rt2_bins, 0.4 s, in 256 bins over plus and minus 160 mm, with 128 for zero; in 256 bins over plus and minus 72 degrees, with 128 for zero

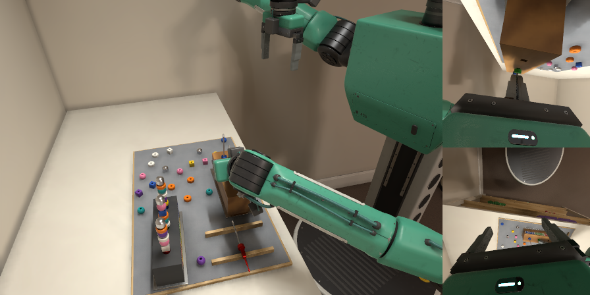R 332 -248 300, 1 1 -100, 0 100 1, 110. L 568 -147 104, -28 -80 -52, 94 -33 0, 2. Camera 906 372 587, -42 -70 -57, -84 54 -3

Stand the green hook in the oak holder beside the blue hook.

0 128 128 128 128 128 128 0 128 128 127 128 128 128 254
